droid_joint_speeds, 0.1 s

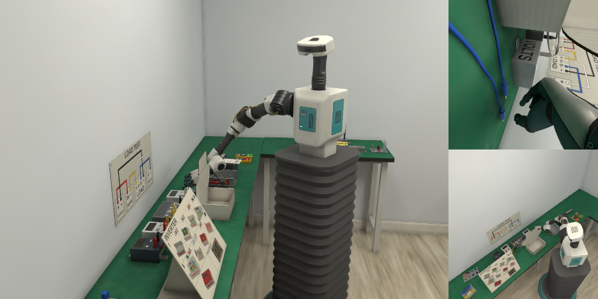R joints -45 63 65 -115 -29 130, 242 -659 48, 36 -76 -54, 91 41 4, 9, tips 15 30 125, 16 63 126, 7 44 74, -10 41 66, -21 40 59. Torso joints 451. Base. Camera 1626 973 920, -69 -66 -30, -69 72 -1

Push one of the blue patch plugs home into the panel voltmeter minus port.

[-0.01, -0.01, 0.03, 0.04, 0.00, -0.05, 0.91, 0.000, 0.000, 0.000, 0.000, 0.000, 0.000, 0.000, 0.000, 0.000, 0.000, 0.000, 0.000, 0.000, 0.000, 0.000, 0.000, 0.000, 0.000, 0.00]
